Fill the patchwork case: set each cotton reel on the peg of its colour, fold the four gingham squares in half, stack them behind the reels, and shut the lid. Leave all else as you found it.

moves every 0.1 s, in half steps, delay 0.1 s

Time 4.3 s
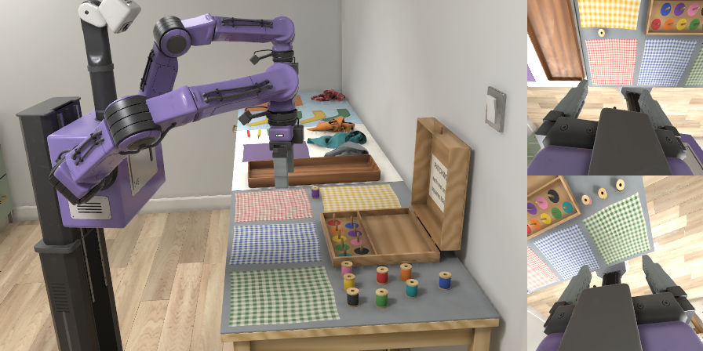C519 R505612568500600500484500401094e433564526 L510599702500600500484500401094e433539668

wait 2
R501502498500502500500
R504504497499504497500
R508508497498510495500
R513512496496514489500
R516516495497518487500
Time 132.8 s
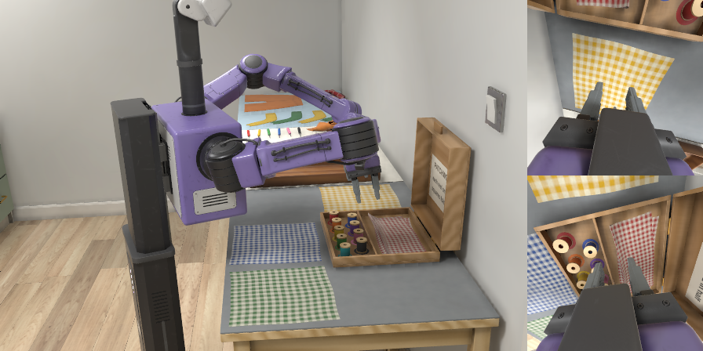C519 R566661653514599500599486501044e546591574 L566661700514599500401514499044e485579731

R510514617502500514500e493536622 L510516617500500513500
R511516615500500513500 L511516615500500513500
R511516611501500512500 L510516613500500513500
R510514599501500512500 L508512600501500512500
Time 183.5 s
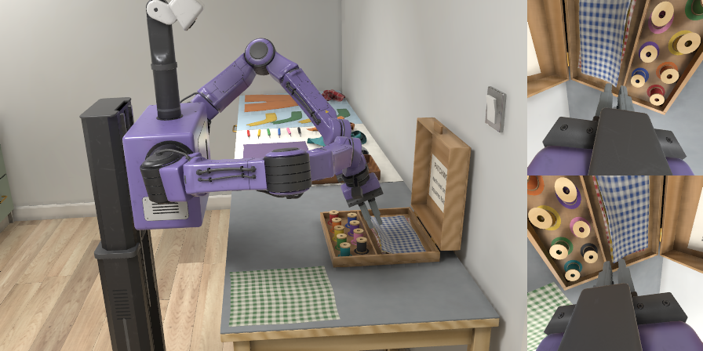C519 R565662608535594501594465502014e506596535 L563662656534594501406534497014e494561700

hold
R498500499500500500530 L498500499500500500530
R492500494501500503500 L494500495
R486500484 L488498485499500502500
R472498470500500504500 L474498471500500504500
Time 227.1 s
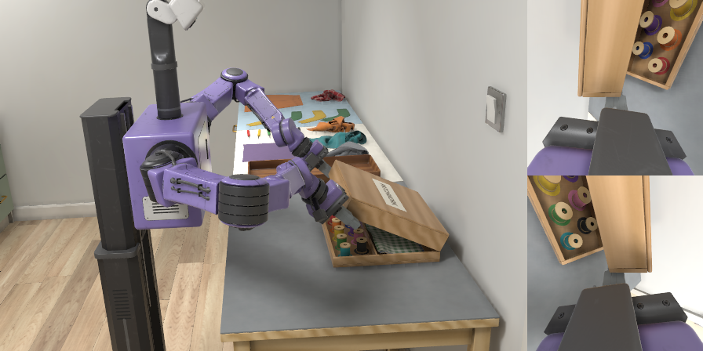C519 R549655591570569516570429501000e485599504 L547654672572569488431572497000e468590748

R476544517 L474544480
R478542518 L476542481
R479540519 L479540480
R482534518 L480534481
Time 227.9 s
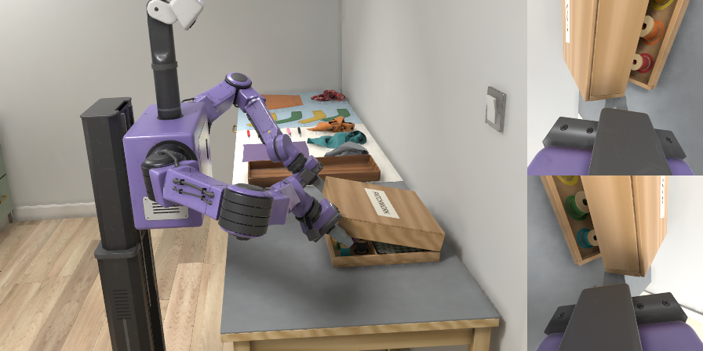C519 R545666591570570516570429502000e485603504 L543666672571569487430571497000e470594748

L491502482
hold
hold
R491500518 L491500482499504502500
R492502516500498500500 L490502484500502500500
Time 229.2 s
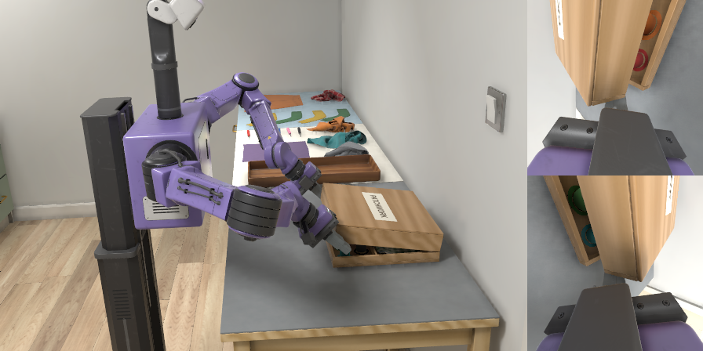C519 R544671590571570507570429502000e489606508 L542671673571570496430571497000e476594744

R490514511493506501500 L489514490506496501500
R490512511 L491512491506496501500
R490510511495504502500 L492510489504496500500
R492506512 L492506489504496502500
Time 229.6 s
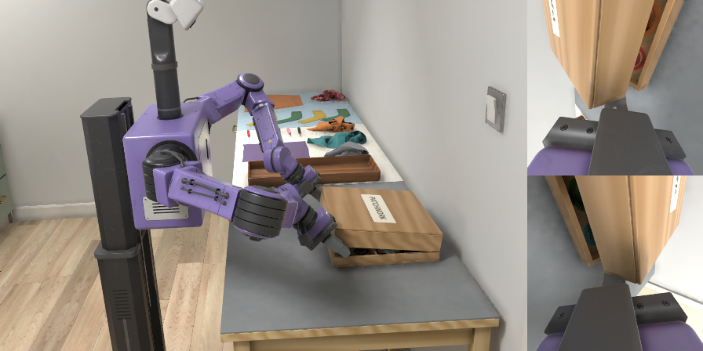C519 R543674590571570501570429502000e492607511 L541674673571570502430571498000e480594742

R493504510497502501500
hold
L495498488502500501500
R494498513 L495498488
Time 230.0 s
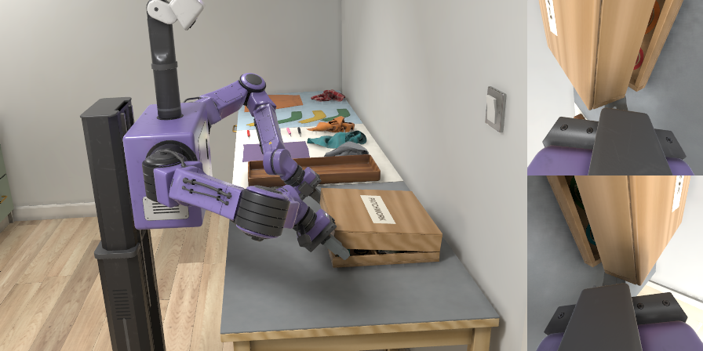C519 R543675590571570500570429502000e493607512 L541675673571571505429571497000e482594741

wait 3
R494500513 L495500488
R494504513 L495504488
R492508512 L494508490
R493510510 L494510490
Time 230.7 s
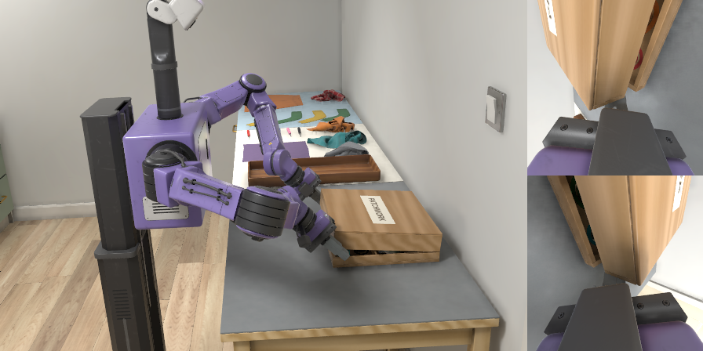C519 R543675590571570500570429502000e493608512 L541675673571570505430571498000e482594740

R493512510 L494512490
R495512511 L494512490
R495512511 L494512490
R495510511 L496510491
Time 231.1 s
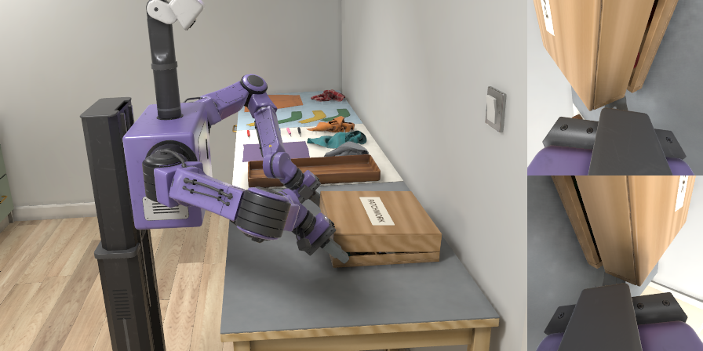C519 R543678590571570500570429502000e493608512 L540677673571570505430571498000e483595740

R496510509 L496510491
R496508509 L496508491
R496508509 L496508491
R496508509 L496508491
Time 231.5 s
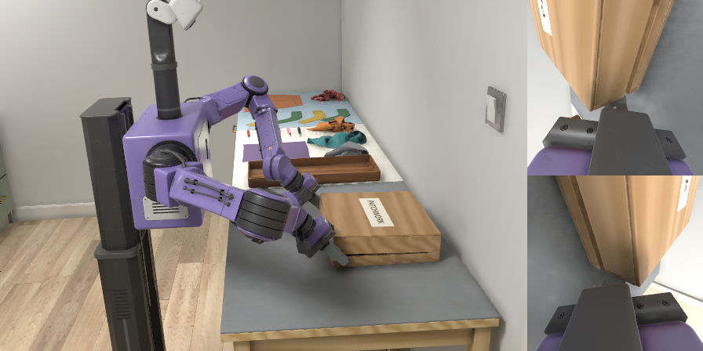C519 R542679590571570500570429502000e493609513 L540679673571570505430571498000e483596739

R496508509 L497508492
R496506509 L497506492
R497506510 L497506492
R497506510 L497506492
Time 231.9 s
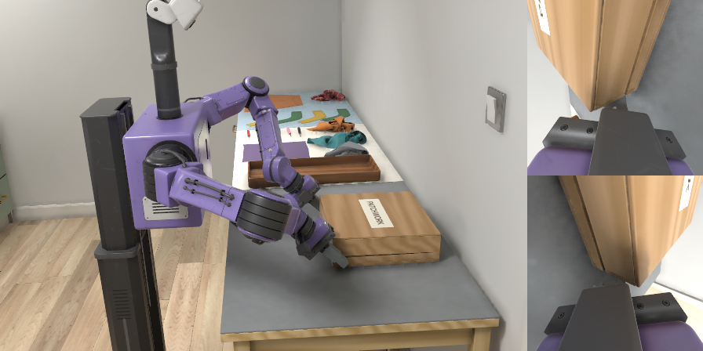C519 R542680590571570500570429502000e493610513 L540680673571570505430571498000e484596739

hold
R500500500500500500500 L500500500500500500500
hold
hold
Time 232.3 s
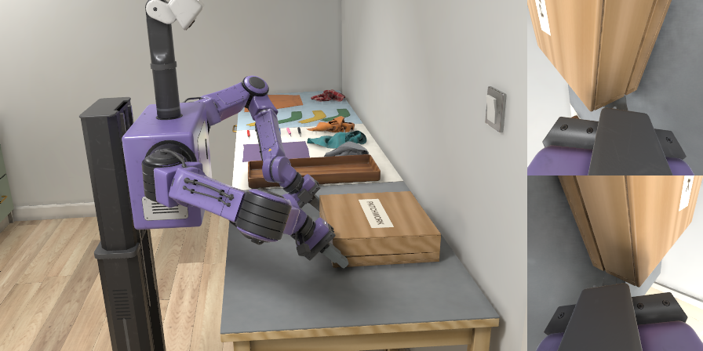C519 R542681590571570500570429501000e493610513 L540680673571570504430571497000e484596739

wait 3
R501498498 L500500504
R502498492 L500498509
R501494485 L500494518
R500488478500500504500 L500488522500500504500
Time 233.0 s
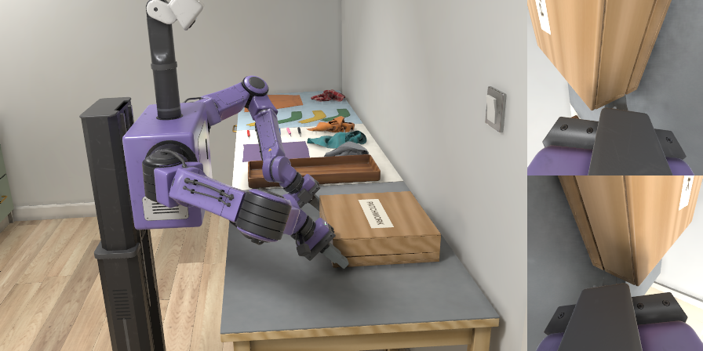C519 R542681589571570500570429502000e493610512 L540680674571570504430571498000e483596740

R499476475500500509500 L499476524500500509500
R500464478500500518500 L499464520498502517500
R498452481500500522500 L498452517500502522500
R498444486500500527500 L497446514498502526500
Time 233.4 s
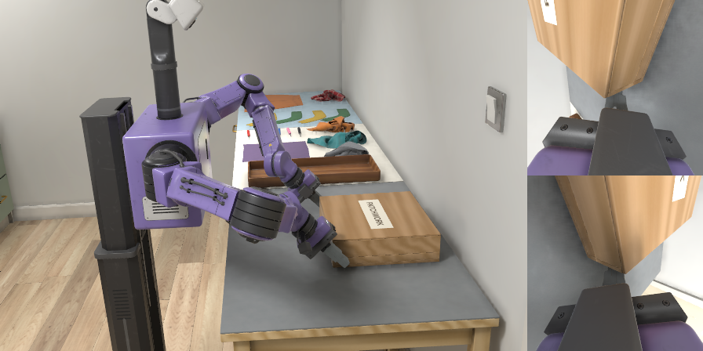C519 R542678586568573500573432502000e490607509 L540678677568573504427568498000e479594743

R497440487500500527500 L497442514499502529500
R497438487502500528500e483462489 L498440513497502528500
R497442487502500528500e482468487 L498440513497502528500
R497444487500500527500 L497444510498502526500
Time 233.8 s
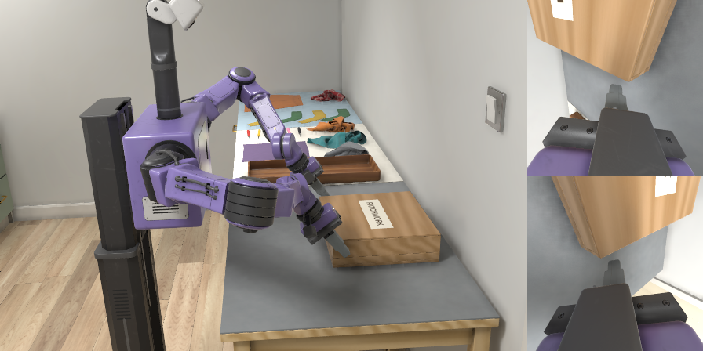C519 R542669584558582500582442502000e488600507 L540669679557582503418557498000e473588745

R497452487500500522500 L497450510500502522500
R498458490499500520500 L498458508499502520500
R499468493502500514500 L497468505499502515500
R498478495501500512500 L498478504
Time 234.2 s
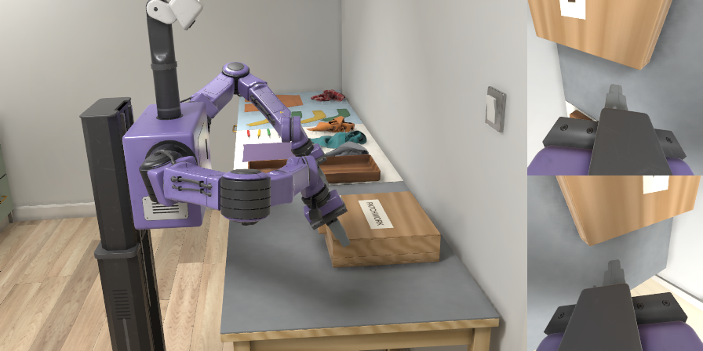C519 R542661582546589500589454502000e485595505 L539660681546589502411546499000e469584746

R499488497 L499486502499500506500
L499494502
R500496500
hold
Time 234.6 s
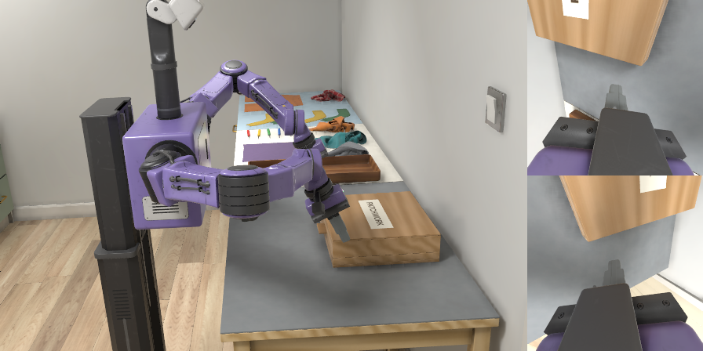C519 R542658581542591500591458501000e485594505 L539658681542591501409542499000e469583746

hold
hold
R497496496499500502540 L499494502499500502540
R496490494500500504540 L497490505500500504540
